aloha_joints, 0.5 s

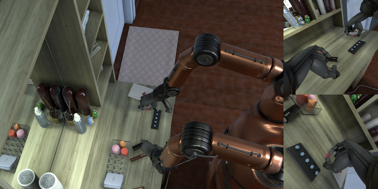R joints -4 68 -18 96 -14 -21 1, 563 -150 35, 1 0 -100, 99 17 1, 6, tips 15 25 91, 16 50 92, 5 37 56, -8 35 50. L joints -9 67 -21 103 -58 -39 57, 504 35 70, -14 -49 -86, -96 27 0, 19, tips 13 -17 90, 14 -62 91, 5 -36 62, -9 -34 56. Torso joints 171. Camera 382 684 1693, 12 -48 -87, -98 -18 -3
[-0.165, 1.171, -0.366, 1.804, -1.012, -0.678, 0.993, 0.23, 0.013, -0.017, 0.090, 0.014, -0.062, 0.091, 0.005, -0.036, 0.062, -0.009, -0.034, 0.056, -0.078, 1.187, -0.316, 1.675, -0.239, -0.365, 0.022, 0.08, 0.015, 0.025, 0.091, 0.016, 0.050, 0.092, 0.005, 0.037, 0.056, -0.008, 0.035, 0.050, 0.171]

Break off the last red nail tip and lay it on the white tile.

[-0.164, 1.171, -0.366, 1.804, -1.013, -0.679, 0.993, 0.24, 0.013, -0.017, 0.090, 0.013, -0.062, 0.091, 0.005, -0.036, 0.062, -0.009, -0.034, 0.055, 0.442, 1.244, 0.195, 1.289, -0.800, 0.028, -0.089, 0.00, 0.015, 0.029, 0.089, 0.016, 0.046, 0.090, 0.005, 0.037, 0.056, -0.008, 0.035, 0.050, 0.171]
